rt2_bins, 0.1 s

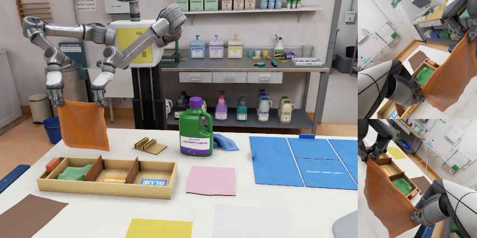R 693 -223 278, 0 0 -100, 96 29 0, 0, tips 17 42 135, 18 56 136, 6 53 135, -11 51 131. L 694 -18 276, 0 0 -100, -96 29 0, 0, tips 17 -42 135, 22 -56 136, 7 -55 137, -11 -51 131. Base. Camera 1935 547 746, -91 -14 -40, -14 99 -4

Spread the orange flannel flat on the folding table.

0 121 128 118 128 128 128 255 128 128 128 128 128 128 128 128 128 128 128 128 121 128 118 128 128 128 255 128 128 128 128 128 128 128 128 128 128 128 128 128 128 128
